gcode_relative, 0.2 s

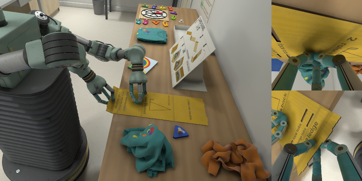R 464 14 13, 58 3 -81, -81 -4 -58, 7, tips 0 -12 148, 9 6 148, -10 6 147. L 606 36 14, 20 -60 -78, 71 63 -31, 0, tips 0 0 143, 2 -9 146, -7 -5 148. Base. Camera 654 -645 693, -8 74 -67, 98 16 7

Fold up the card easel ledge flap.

T1 G91 G1 X-0.3 Y-0.3 Z0.5 A0.0 B0.0 C0.0 S0.0
T1 M100 (thumb) 0.0 -2.3 -0.4
T1 M100 (index) -1.3 -0.8 -0.4
T1 M100 (middle) 3.5 -1.7 -0.1
T2 G91 G1 X0.0 Y0.0 Z0.0 A0.0 B0.0 C0.0 S34.0
